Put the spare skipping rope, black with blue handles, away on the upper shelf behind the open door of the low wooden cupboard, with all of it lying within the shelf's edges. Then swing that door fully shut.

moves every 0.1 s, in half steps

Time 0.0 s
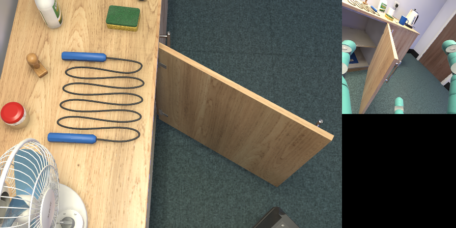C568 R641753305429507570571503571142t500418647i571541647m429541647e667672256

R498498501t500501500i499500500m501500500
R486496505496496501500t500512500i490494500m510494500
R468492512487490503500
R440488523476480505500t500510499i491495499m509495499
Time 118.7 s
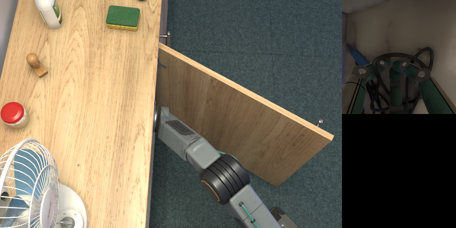C568 R456842384442573535563568462012t500473653i505494646m494495646e537761307

Rt500489501
Rt500491500
Rt500491500
Rt500490500
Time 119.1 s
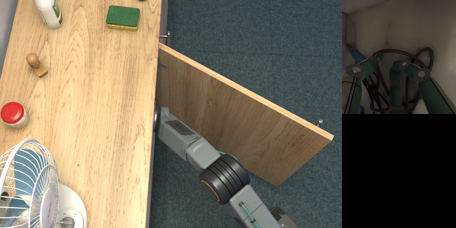C568 R456842384442573535563568462020t500460654i505494646m494495646e537761307

Rt500491500
Rt500491499
Rt500492499
Rt500492499m520497488
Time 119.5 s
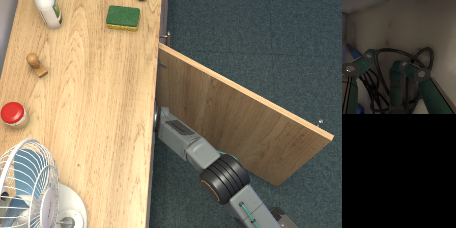C568 R456842384442573535563568462028t500449654i505494646m494495646e537761307

Rt500496498
Rt500495498
Rt500487498
Rt500487498
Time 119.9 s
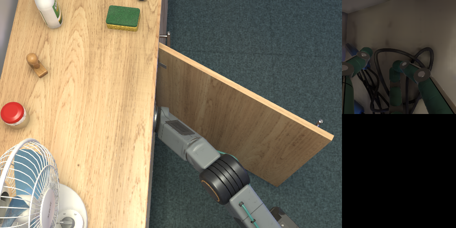C568 R456842384442573535563568462034t500441652i505494646m495494646e537761307

Rt500487497
Rt500488497
hold
Rt500494499
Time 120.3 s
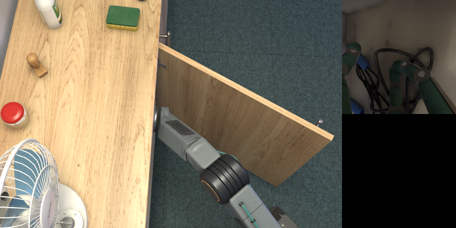C568 R456842384442573535563568462045t500424648i505494646m495494646e537761307

Rt500495499
Rt500495498
Rt500494498
Rt500495498
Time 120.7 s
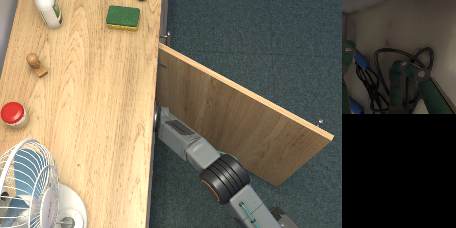C568 R456842384442573535563568462050t500417646i505494646m495494646e537761307

Rt500497499
Rt500497499
R505494496
R512490489t500497499
R521486479t500497499
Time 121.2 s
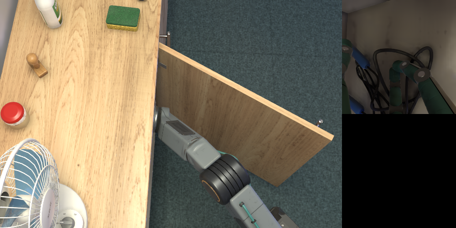C568 R457841384442573535563568462052t500413645i505494646m495494646e537760307

R530480471t500497499
R538478464
R541476462
R545470461
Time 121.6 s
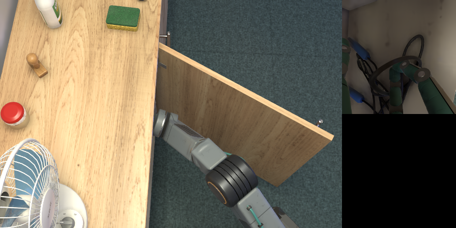C568 R462838378442573536562568462054t500410644i505494646m495494646e541750304

R549462462
R551456464
R546460468
R534468475
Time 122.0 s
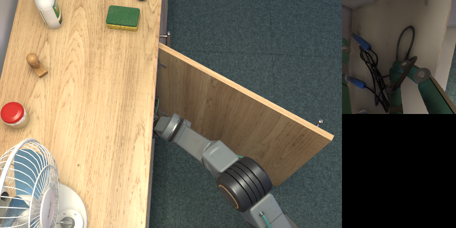C568 R471832372442573536562568462054t500410644i505494646m495494646e546739299

hold
hold
hold
hold
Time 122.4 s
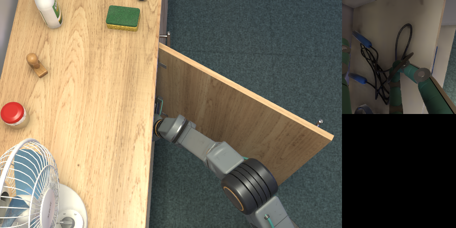C568 R473830370442573536563568462054t500410644i505494646m495494646e548737298

R491504508
R479514516501500502500
R466524527503498503500
R455530534502500506500
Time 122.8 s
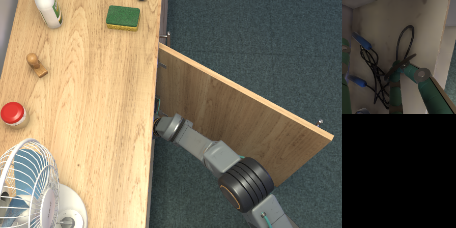C568 R470832373441573536562569462054t500410644i505494646m495494646e546740300

R451530538502500506500
R451526538
R454520535
R457516532
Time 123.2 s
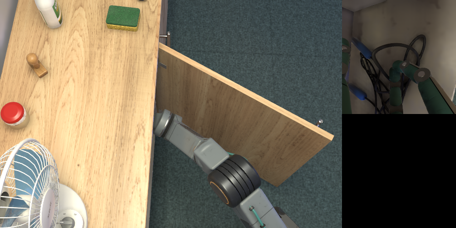C568 R461837379440571536561570463054t500410644i505494646m495494646e541751304

R463512527
R472510519
R484504512
hold
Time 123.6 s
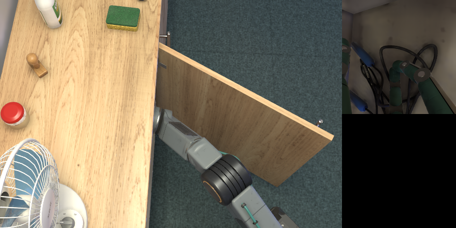C568 R456839383440571536561570463054t500410644i505494646m495494646e538758306

hold
hold
Ri497506500m502507500
Ri500508501m500508501
Ri500508501m500508501
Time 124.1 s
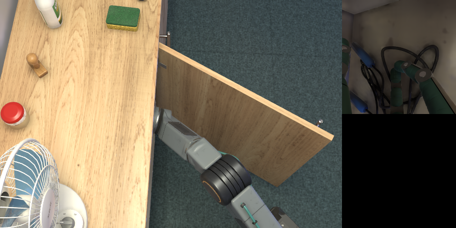C568 R455840383440571536561570463053t500410644i506499648m493499647e537758307

Ri502506500m498506500
Ri502504500m497504500
Ri503503500m497503500
Ri503502500m497503500
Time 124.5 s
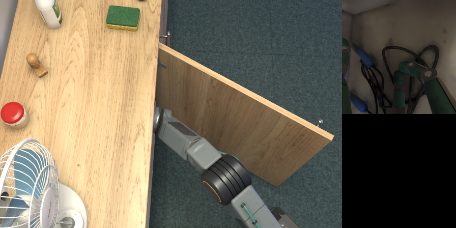C568 R455839383440571536561571463057t500410644i508504648m491505647e538758307

Ri504502500m497502500
Ri504502500m496502500
Ri504502500m496502500
Ri504502500m496502500
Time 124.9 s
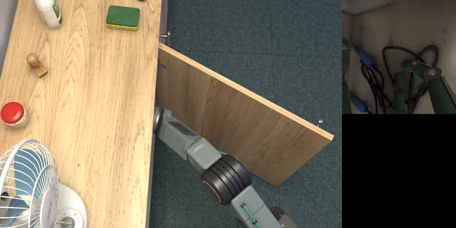C568 R455839383440571536561571463063t500410644i512507648m487508647e538758307

Ri503502500m496502500
Ri503502500m496502500
Ri503502500m496502500
R509496498i503502500m497502500
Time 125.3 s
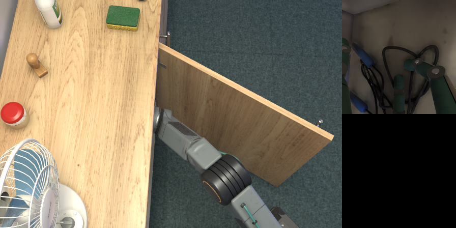C568 R455839383440571536561571463069t500410644i516509648m483510647e538758307

R516496494i503502499m497502499
R525494492m496502499
R531492487i501501499m496503500
R541484483m494503501
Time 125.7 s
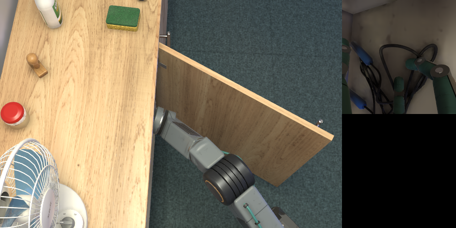C568 R459839382440571537560571463074t500410644i518510647m479512646e539755306

R547478478m494504501
R550474478m494503501
R545476479m494503500
R532484485m494503500
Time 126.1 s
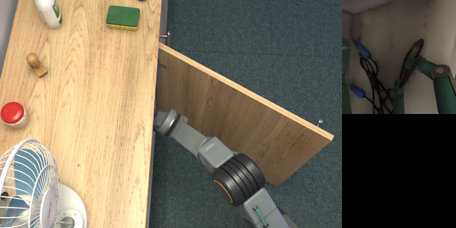C568 R467835378439571537560571463080t500410644i518511647m472516648e544746304

Rm495503500
Rm494504500
R502498499m494504500
Rm494504500
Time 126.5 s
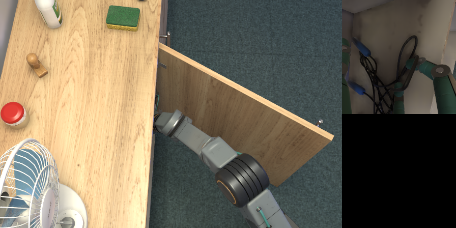C568 R469834378440571537560571463085t500410644i518511647m465520647e545745303

Rm494503500
Rm494503500
R506498498m494503499
R517500496
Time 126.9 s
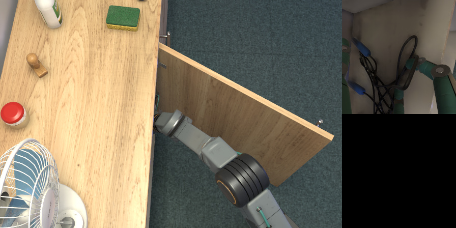C568 R469835377440571536561571463090t500410644i518511647m459524647e545744303

R533504492
R548508488
R558510484
R563512485
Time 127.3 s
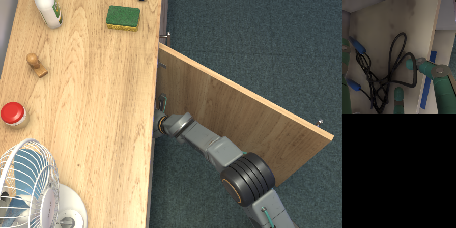C568 R476836376440571537560571463092t500410644i518511647m456525647e549741303

R562518483500498500500
R559524483500496500500
R558530481500494500500
R558532481500494500500
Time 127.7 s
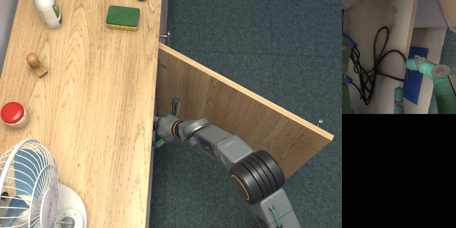C568 R487840373439571535561571464092t500410644i518511647m456525647e554739304

R556532483500494500500
R555532481500492500500
R555528481500492500500
R558518478500490500500
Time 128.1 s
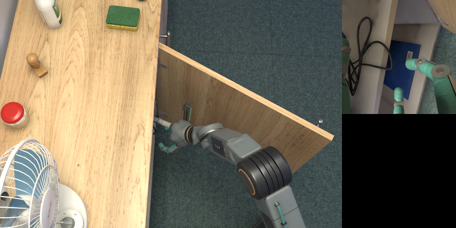C568 R497846370437571533562571467092t500410644i518511647m456525647e558739307

R555508478500488500500
R550498481500488500500
R538494486500490500500
R522494492
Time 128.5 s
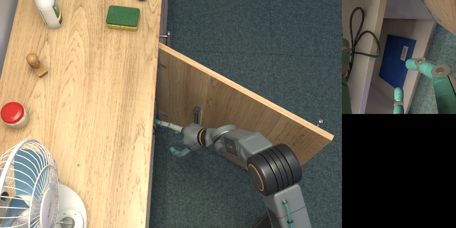C568 R506847366435570529564571471092t500410644i518511647m456525646e564737308

hold
hold
hold
Ri496498501m507496500
Rm503498502
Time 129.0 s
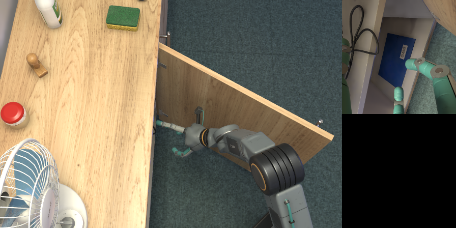C568 R507847366435570528565571472089t500410644i517510647m459524647e565737308

Rm503498502
Ri496497500m503498502
Ri495497499m503498502
Rm504498502
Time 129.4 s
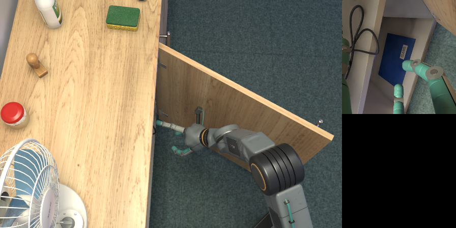C568 R507847366435571528565571472082t500410644i512507647m462522649e565737308

Rm504498501
Rm505497501
Rm506497500
Rm506497500
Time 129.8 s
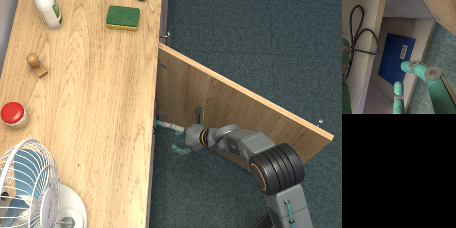C568 R507847366435571528565571472077t500410644i511506647m467519650e565737308

Rm506496500
Rm506496500
Rm506496500
R499498498m507496499
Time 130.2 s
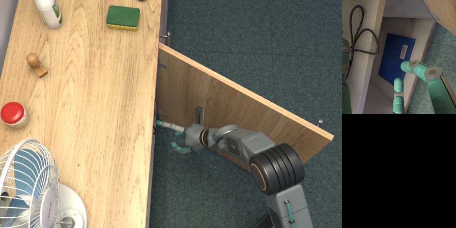C568 R507847366435571528565571472072t500410644i511506647m474514650e565737308

R485492492m507496499
R467484484500498500500m507496499
R449476475m507497499
R437472470m507497498
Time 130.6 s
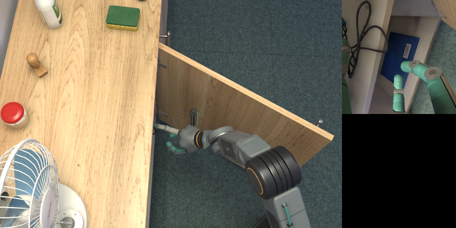C568 R501844363435571528565571472066t500410644i511506647m483510649e562736306

R431470467500498500500m507496498
R431470467m506496498
R436482476500498500500
R444494485
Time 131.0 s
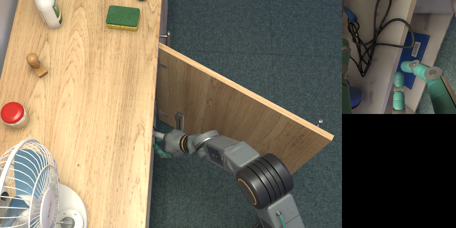C568 R490840358435571527565571473061t500410644i511506647m489506647e556733300

R449508494
R453514501
R454518503
R458514510
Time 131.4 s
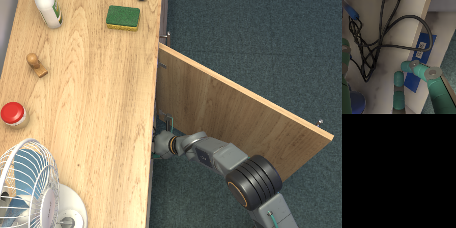C568 R480843358435571527566571473060t500410644i511506647m489506647e551737300

R463510527501504502500
R468504546503506503500
R472500559501508504500
R474498565501508504500
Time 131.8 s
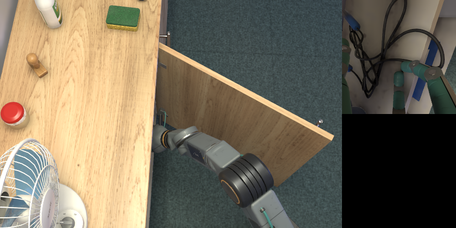C568 R474844366435570529564572471060t500410644i510506647m489506647e547742303

R474498565502510506500
R473498563504510505500
R462498554504510505500
R452498545503508503500
